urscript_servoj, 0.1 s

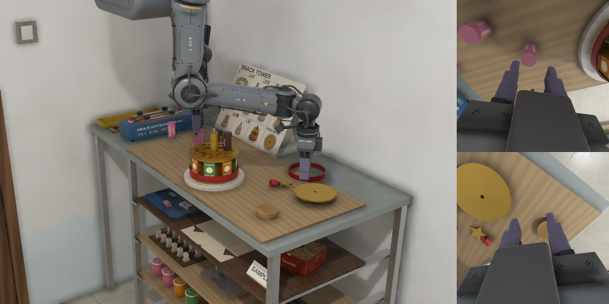R joints -7 -6 24 94 25 -84 -3, 333 -398 156, 0 0 -100, -73 -68 0, 42. L joints 62 31 -125 95 -41 -27 119, 306 188 128, 0 0 -100, -49 -87 0, 42. Torso joints 786. Base. Camera -849 -1689 935, 53 76 -38, 82 -57 1
servoj([-0.1200, -0.1006, 0.4196, 1.6321, 0.4420, -1.4737, -0.0440]) # right
rq_move(142) # right
servoj([1.0852, 0.5477, -2.1836, 1.6516, -0.7126, -0.4710, 2.0818]) # left
rq_move(141) # left
set_torso([0.786])
set_base([0.000, 0.000, 0.0000])

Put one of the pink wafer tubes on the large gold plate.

servoj([1.0810, 0.5581, -2.1874, 1.6437, -0.6975, -0.4668, 2.0633]) # left
